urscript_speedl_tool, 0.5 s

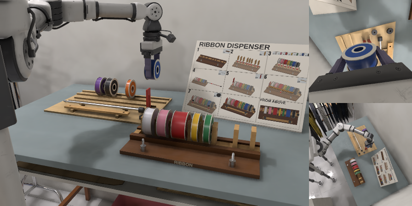R -11 227 1018, 0 100 1, -34 1 -94, 83. Base. Camera 383, -1 33 94, 100 2 0

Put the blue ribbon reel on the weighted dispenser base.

speedl(in_tool([0.179, 0.157, -0.001, 0.00, 0.00, 0.00]), a=5)
rq_move(75)
set_base([0.000, 0.000, 0.000])
